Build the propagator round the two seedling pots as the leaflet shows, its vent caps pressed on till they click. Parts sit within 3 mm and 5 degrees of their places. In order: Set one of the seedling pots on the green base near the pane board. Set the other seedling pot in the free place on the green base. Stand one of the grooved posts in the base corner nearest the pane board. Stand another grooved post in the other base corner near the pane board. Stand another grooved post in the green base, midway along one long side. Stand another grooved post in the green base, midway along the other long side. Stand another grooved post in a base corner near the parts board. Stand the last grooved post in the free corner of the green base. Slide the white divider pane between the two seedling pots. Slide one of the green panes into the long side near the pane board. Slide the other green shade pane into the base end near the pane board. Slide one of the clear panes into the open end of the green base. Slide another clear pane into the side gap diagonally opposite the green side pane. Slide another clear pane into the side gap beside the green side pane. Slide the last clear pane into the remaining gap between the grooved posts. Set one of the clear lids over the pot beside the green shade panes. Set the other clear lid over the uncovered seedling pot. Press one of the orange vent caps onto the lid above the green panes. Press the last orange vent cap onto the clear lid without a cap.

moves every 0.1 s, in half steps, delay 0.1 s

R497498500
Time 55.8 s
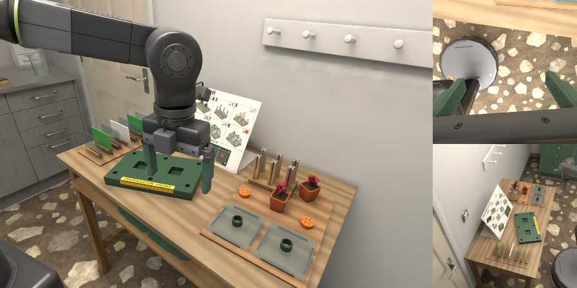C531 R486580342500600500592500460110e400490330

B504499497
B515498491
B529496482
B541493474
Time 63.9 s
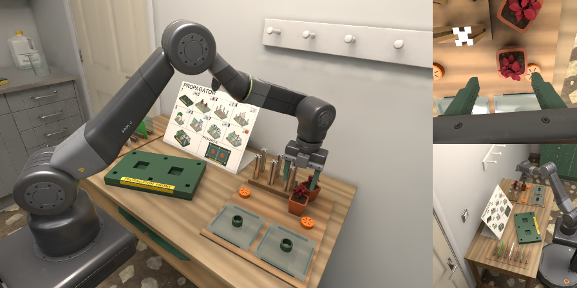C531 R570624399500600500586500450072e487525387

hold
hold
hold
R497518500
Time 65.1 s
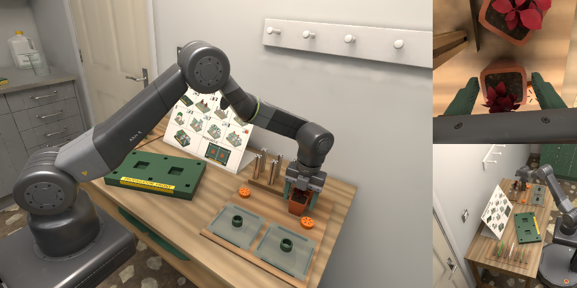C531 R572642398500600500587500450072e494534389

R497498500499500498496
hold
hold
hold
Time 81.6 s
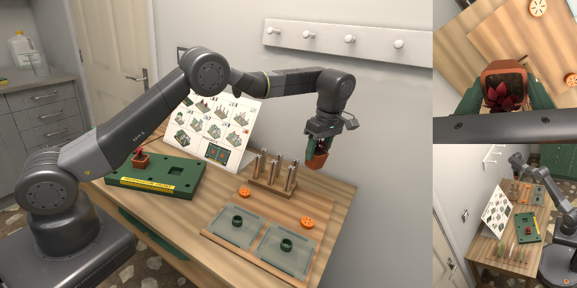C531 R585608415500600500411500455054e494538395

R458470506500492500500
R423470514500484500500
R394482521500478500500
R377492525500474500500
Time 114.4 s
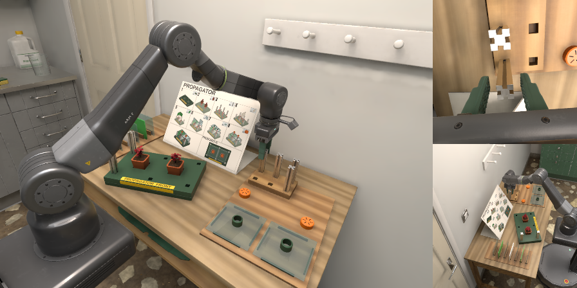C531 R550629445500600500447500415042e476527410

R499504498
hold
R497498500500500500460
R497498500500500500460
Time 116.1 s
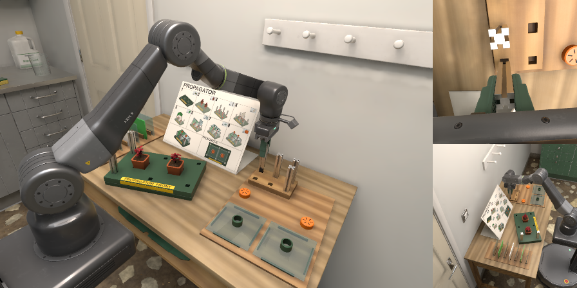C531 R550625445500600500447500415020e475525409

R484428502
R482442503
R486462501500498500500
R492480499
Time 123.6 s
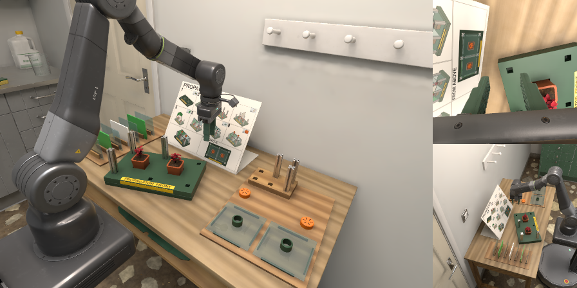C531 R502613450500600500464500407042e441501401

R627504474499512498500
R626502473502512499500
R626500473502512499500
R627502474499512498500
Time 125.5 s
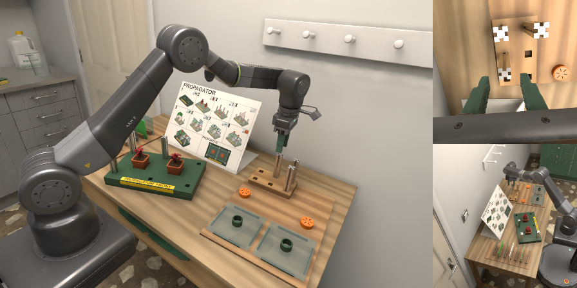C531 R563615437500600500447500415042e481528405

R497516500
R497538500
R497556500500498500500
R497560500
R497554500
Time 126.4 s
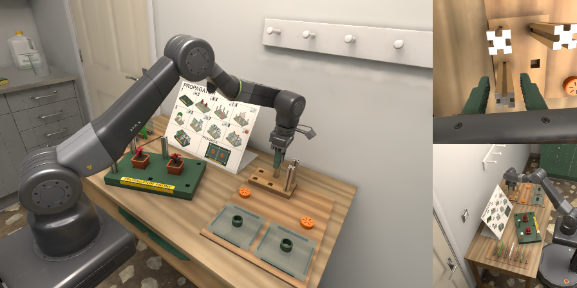C531 R563632438499600500448500415042e485534407

R497498500500500497460
R497498500502500499460
R497498500500500500460
hold
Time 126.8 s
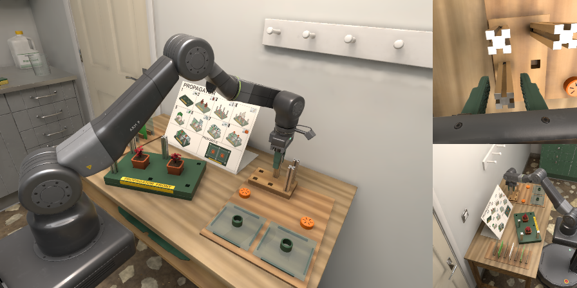C531 R563632438500600500448500415042e484533407

R497498500500500500472
hold
hold
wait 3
R497474500
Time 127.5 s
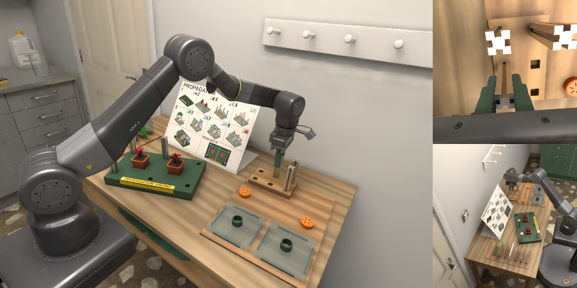C531 R563632437500600500448500415020e485533407

R497450500
R494428499
R490422497
R485432496500498500500
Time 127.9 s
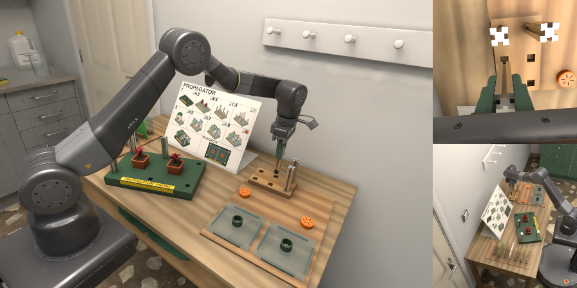C531 R563621437500600500448500415020e482530406

R479452495
R486474498
hold
R497498500
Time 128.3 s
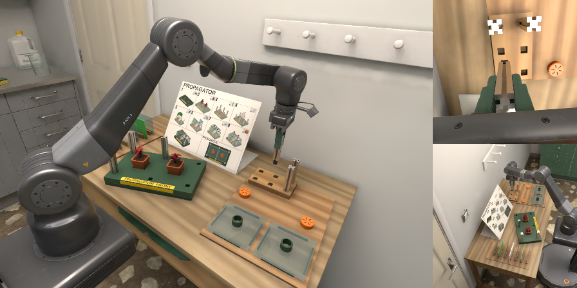C531 R560612437500600500448500414020e478524404

hold
hold
hold
R475498493500498500500
R448500486500496500500
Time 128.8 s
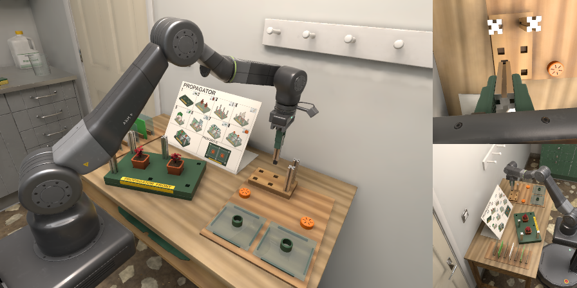C531 R560612437500600500448500414020e478524404

R416498477499494498500
R394498471500492500500
R380498468500490500500
R376500469500488500500
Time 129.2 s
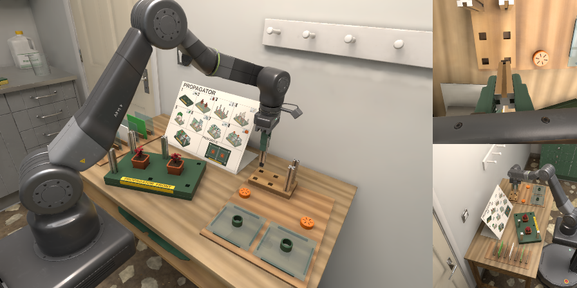C531 R544612432500600500452500412020e467512399

R374500470498488501500
R374500470498490501500
R373500471501490502500
R372500474501490502500
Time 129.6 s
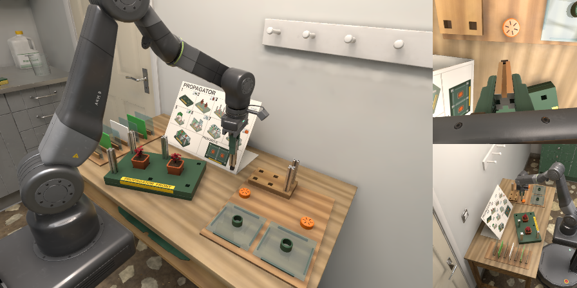C531 R516613426501600500460500408020e449500392

R372500477498490501500
R373500481498490501500
R372500484501490502500
R373502491501490502500
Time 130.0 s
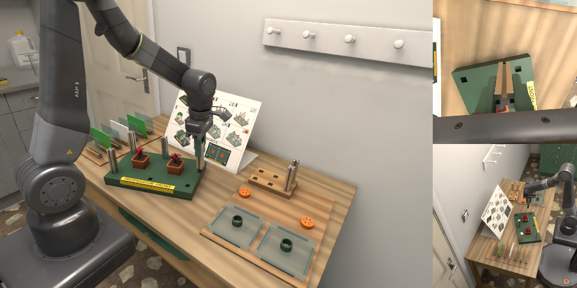C531 R488613421501600500467500405020e431492383

R373502506498490501500
R377504518498490501500
R384514525501490502500
R399524524501492502500
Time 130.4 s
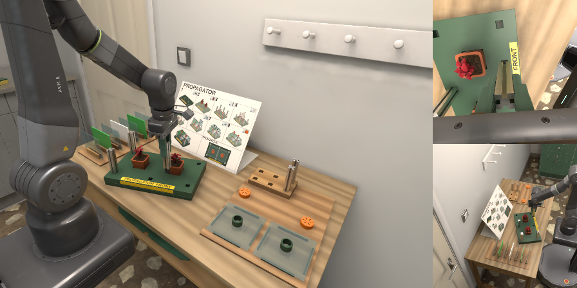C531 R461614421501600499475500403020e417488374

R440536516
R480540507
R500526503
R501508502
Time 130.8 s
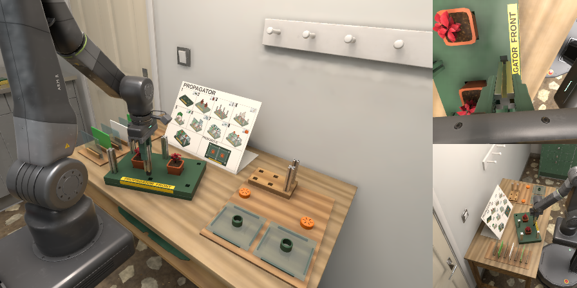C531 R446621425501600500478500402020e415489378

hold
R500498500500498500500
hold
hold
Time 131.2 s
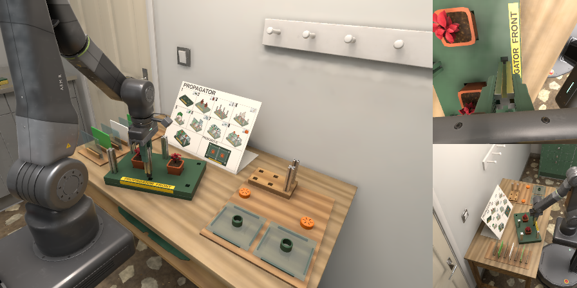C531 R447622425500600500479500402020e416489380

hold
hold
R502500499
R504502499
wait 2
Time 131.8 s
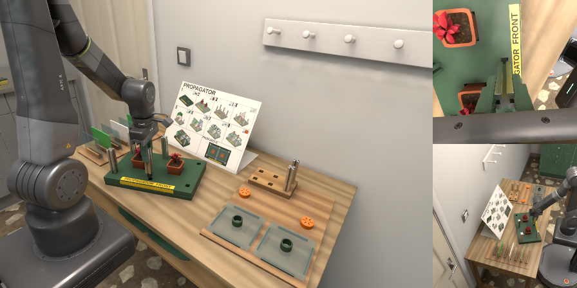C531 R447623425500600500479500402020e416489380

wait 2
R499504498
R499508498
R500510500
R502510499
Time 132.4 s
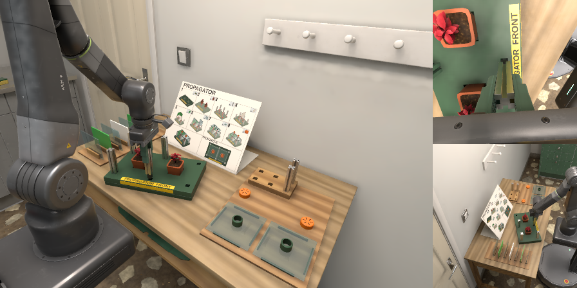C531 R447624425500600500479500402020e416489381

R500510497
R499510498
R500510500
R500512500
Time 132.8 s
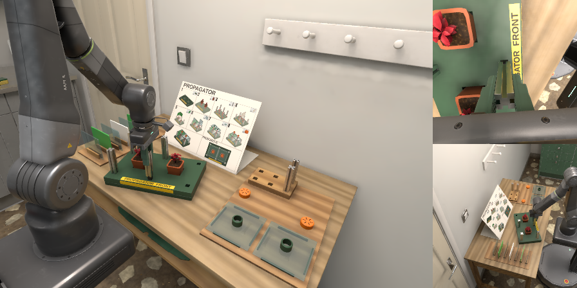C531 R447626425500600500479500402020e417490384

R500512500
R499510498
R500510497
R500510497
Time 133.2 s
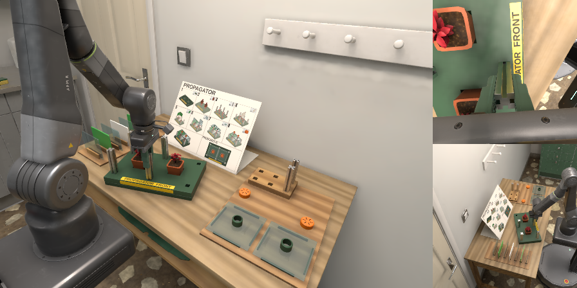C531 R447629425500600500479500402020e418491387

R500506500
hold
hold
R500500500
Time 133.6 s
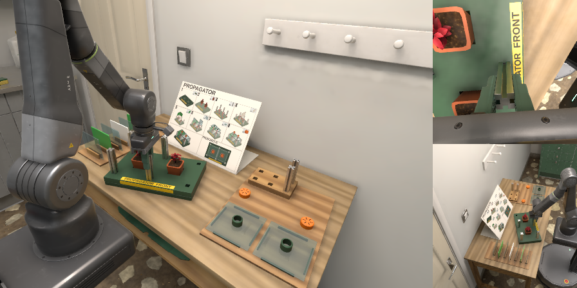C531 R447630425500600500479500402020e418491388

hold
hold
hold
R499500498500500500522
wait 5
R500496500
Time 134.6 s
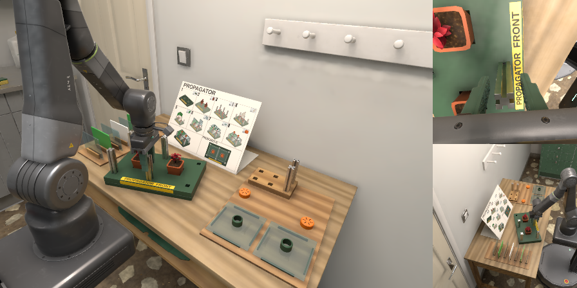C531 R447630425500600500479500402042e418491388

R500484500
R502468499
R500454497
R502448499
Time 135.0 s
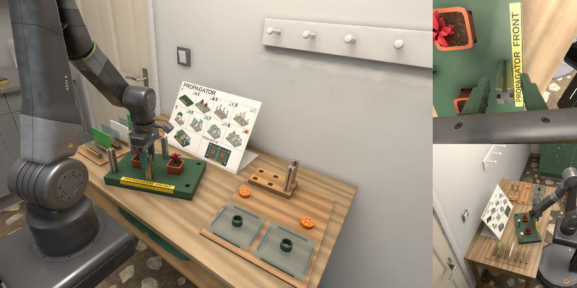C531 R447626425500600500479500402042e417490384

R514446499500496500500
R533450498500490500500
R571464495500480500500
R607484494500470500500
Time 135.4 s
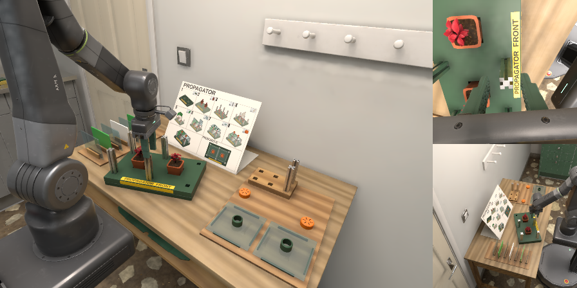C531 R451615424500600500483500402042e415488374

R627496494500464500500
R630500495500462500500
R630502492499462498500
R630504492499462498500
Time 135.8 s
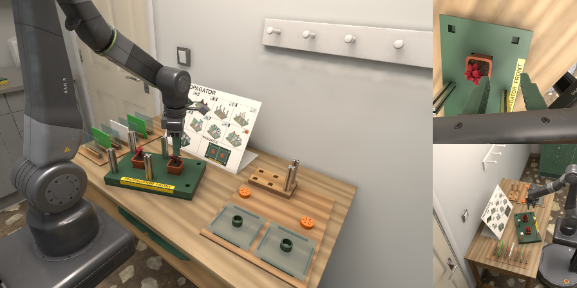C531 R476613423499600501508501400042e425490380

R630504492499462498500
R629504493500462497500
R629504493500462497500
R629504493499462498500
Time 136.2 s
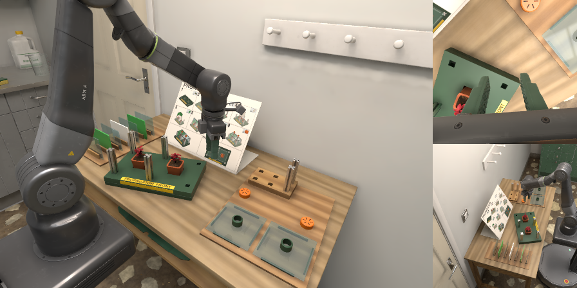C531 R505613422499600500536501407042e442496388

R629502493499464498500
R627502491500464497500
R626502493500462497500
R626502493500462500500
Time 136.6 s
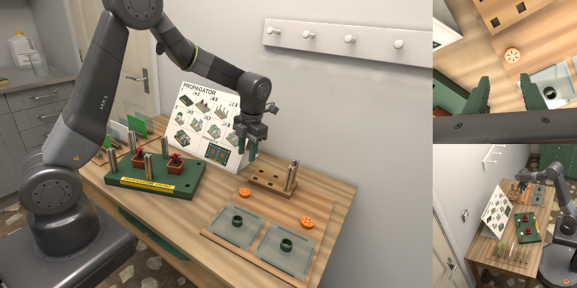C531 R534614420500600500561500421042e460506392

R621502493500464500500
R611502493500466497500
R585500495500474497500
R556500496500484497500
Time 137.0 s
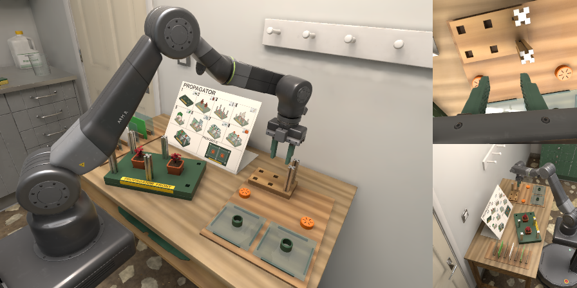C531 R561615418499600500580501441042e479520395

R526498498500492497500
hold
hold
R498498501500500500500
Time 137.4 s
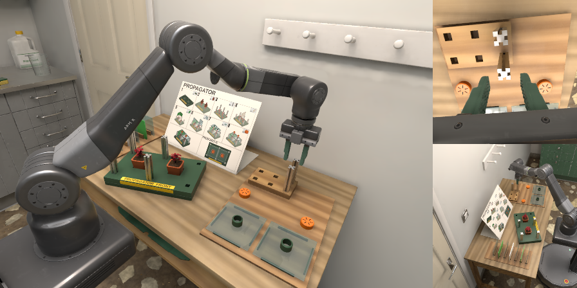C531 R569615418500600500585500447042e484525395

hold
hold
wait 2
R494498499
R493496500
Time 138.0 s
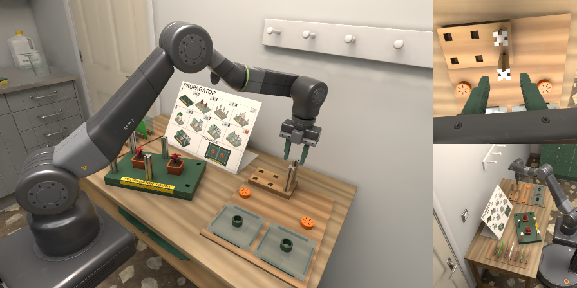C531 R569615418500600500585500447042e484525395

hold
hold
hold
R499518498
R497540500
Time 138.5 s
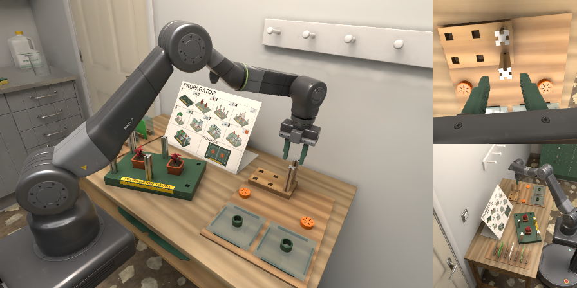C531 R568615418500600500585500447042e484525395

R497556500
R497560500
R497554500
R497540500
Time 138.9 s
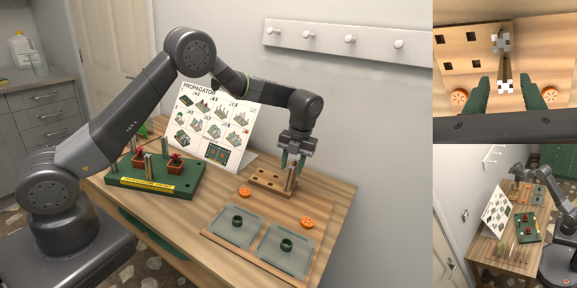C531 R568626418500600500585500447042e486529397

R497520500
hold
hold
R497498500500500500460
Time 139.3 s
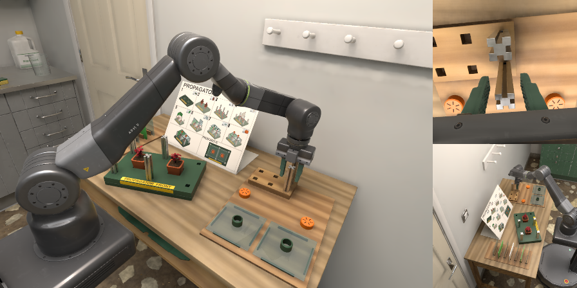C531 R568632418500600500585500447042e488531397

R497498500500500500460
R497498500500500500460
hold
R497498500500500500477
hold
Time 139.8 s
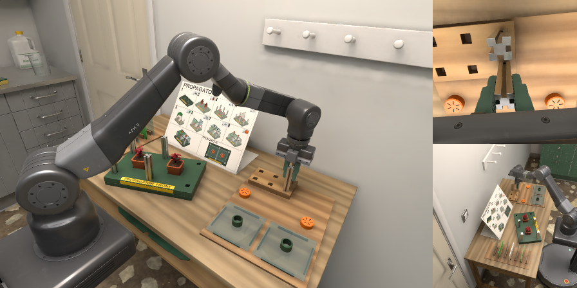C531 R568632418500600500585500447020e488531397

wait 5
R497476500
R497450500
R494428499
R491420501
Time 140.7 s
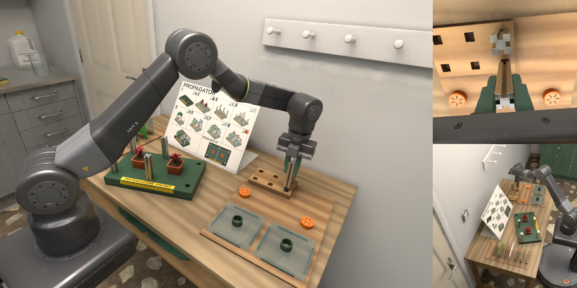C531 R568625418500600500585500447020e487529397

R485432506
R480452507500498500500
R486474505
hold
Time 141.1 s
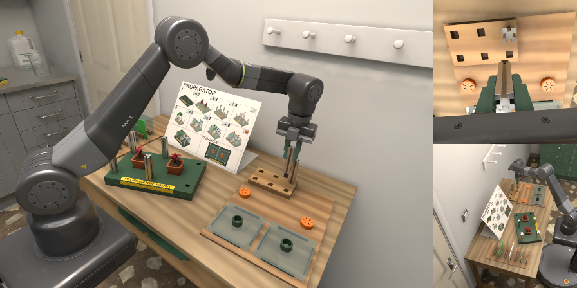C531 R565612419500600500585500448020e481522395

hold
hold
R476498508499498498500
R453498517499494498500
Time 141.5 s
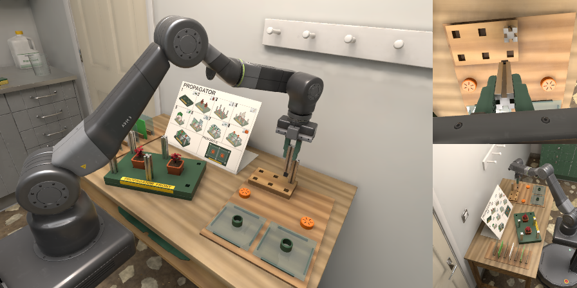C531 R565612419500600500585500448020e481523395

R425496530500490500500
R404500538500488500500
R391502544500486500500
R385500546501486502500
